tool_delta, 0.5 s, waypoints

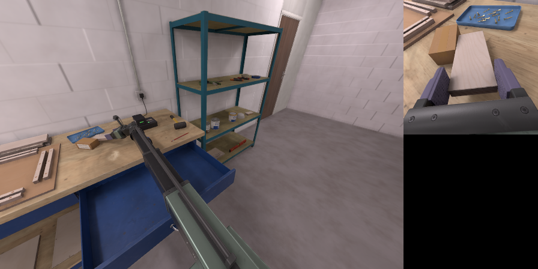R -630 488 805, -95 29 11, 11 0 99, 69. Base. Camera 1458, 0 52 85, 100 0 0

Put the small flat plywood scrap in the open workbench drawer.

R501449504526500492490 B500500500
